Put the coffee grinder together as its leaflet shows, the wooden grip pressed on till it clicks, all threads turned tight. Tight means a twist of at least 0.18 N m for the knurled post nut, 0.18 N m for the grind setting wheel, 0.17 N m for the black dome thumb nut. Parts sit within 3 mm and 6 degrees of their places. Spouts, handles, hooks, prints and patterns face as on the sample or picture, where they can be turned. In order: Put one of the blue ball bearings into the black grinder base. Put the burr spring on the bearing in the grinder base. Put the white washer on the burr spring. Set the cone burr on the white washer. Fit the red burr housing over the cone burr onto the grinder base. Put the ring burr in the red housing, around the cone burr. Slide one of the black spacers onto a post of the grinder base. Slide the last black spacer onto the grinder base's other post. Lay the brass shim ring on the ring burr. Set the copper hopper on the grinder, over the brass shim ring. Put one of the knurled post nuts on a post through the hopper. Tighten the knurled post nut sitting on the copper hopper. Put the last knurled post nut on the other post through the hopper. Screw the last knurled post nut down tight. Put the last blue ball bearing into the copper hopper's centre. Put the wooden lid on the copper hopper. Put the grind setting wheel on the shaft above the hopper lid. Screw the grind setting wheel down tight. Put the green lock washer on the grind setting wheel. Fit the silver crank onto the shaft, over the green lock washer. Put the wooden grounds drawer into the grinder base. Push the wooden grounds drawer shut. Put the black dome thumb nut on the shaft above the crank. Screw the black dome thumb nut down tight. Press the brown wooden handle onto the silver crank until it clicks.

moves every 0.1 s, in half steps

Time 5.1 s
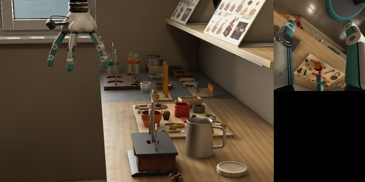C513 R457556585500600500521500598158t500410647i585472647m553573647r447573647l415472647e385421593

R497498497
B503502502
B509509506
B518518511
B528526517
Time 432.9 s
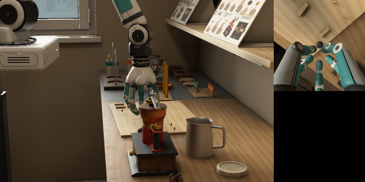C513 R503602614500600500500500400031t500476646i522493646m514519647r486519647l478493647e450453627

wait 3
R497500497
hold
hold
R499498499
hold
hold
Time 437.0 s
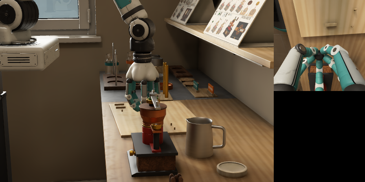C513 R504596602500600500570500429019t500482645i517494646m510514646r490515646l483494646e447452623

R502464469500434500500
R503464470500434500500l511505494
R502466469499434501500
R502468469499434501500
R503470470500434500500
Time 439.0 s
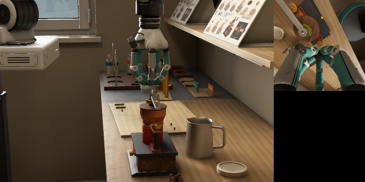C513 R509566564500600500482500598019t500482645i517494646m510514646r490515646l483494646e438448613

R504474448500434500500
R505480442500438500500
R506488441500446500500
R505502455499464499500
R502512472499484499500
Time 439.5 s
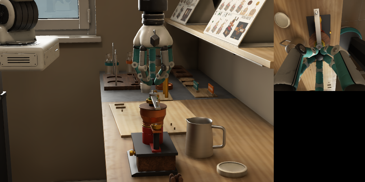C513 R510564550500600500440500580019t500482645i516494646m510514646r490515647l482495646e440452606

R498510489
hold
R497496503500500500500
hold
R499498501
Rt500506498m493490494r507489493l511505494
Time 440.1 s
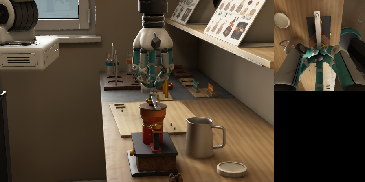C513 R510565549500600500439500579019t500482645i516494646m510514646r490515647l482495646e440453605

hold
hold
R497498503
hold
hold
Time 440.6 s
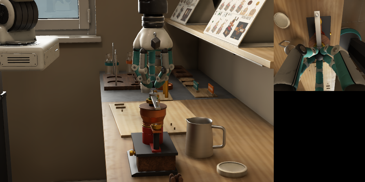C513 R510565549500600500439500579019t500482646i517494646m510514646r490515646l483495646e440453605

hold
R500506500500498500500
R499514499
R497516500
R497512500
R499508501
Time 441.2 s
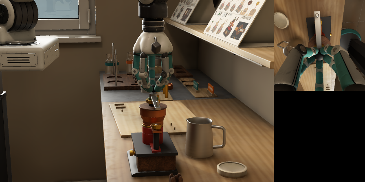C513 R510568549500600500439500579019t500482646i517494646m510514646r490514646l483495646e441455604

hold
hold
R500498503499522499500t500507496i487506493m492490494r506488493l511504494
R500498503499548499500i486506492m492490493r507488492l512504493
R500498503500576500500
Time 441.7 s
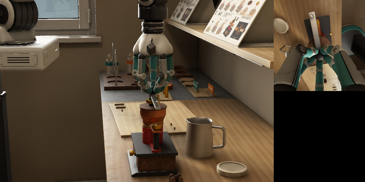C513 R510568549500600500453500588019t500482646i517494647m511514646r490514646l483494646e441455604

R500498503500596500500
R499498501500604500500t500508496r506488493
R499498501500604497500
R499498501500604497500
R499498501500606500500
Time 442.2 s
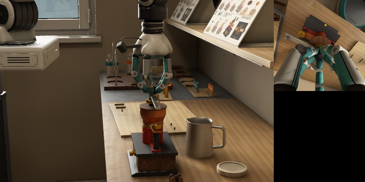C513 R510568549500600500545500589019t500482646i517494646m510514646r490514646l483494646e441455604

R500498503500606500500
R499498501500604500500
R499498501501604499500
R499498501501604499500
R499498501500604500500
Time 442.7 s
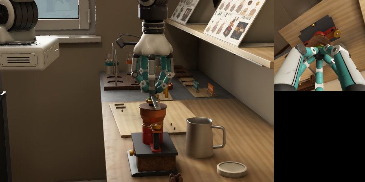C513 R510569549500600500599500511019t500482646i517494646m510514646r489514646l483494646e442455604

R499498501500604500500
R499498501499604499500
R499498501499604499500i486505492m493490494l512506493
R499498501500606500500
R499498501501606499500
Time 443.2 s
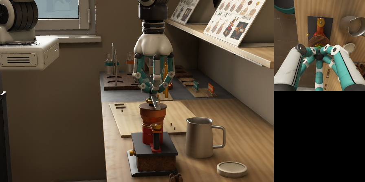C513 R511569549499600500563500422019t500482646i516494646m510514646r489514646l482494646e442455604

R497498503501604499500
R497498503500604500500
R497498503500604500500
R497498503500604500500
R497498503500604500500
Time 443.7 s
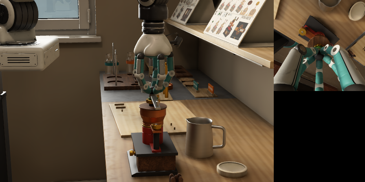C513 R510569549500600500469500405019t500482646i516494646m510514646r489515646l482495646e442455604

R498498504500604500500
R498498504499604499500
R498498504499606499500
R498498504501606499500
R500498503501604499500
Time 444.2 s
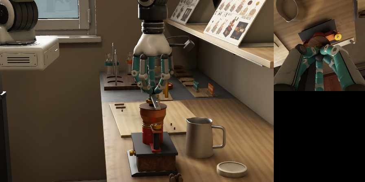C513 R510569549500600500403500475019t500482646i516494646m510514646r490515646l483495646e441455604

R500498503500602500500
R500498503500590500500
R500498503500570500500
R500498503500540500500
R500498503500514500500
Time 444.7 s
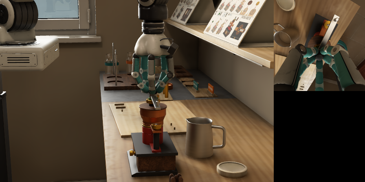C513 R510569549500600500411500545019t500482646i516494646m510514646r490515646l483495646e442455604

hold
hold
R499498501500500500500i487506492m491490493l512504494
hold
hold
